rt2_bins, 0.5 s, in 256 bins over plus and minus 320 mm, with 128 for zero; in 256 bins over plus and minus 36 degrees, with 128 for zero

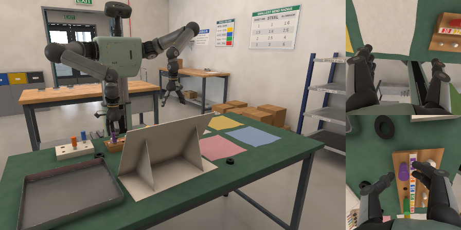R 515 -189 96, -1 -2 -100, -100 -1 1, 39, tips 0 -29 145, 23 27 147, 0 27 147, -23 98 133. L 427 229 195, 0 0 -100, 0 -100 0, 126, tips 0 76 145, 23 -74 147, 0 -74 147, -23 -74 147. Base. Camera 1600 -456 537, -82 48 -30, 50 86 0

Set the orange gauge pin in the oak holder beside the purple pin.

0 128 127 139 128 128 128 178 128 128 128 128 128 128 128 128 128 128 128 128 128 128 128 128 128 128 0 128 128 128 128 128 128 128 128 128 128 128 128 128 128 128
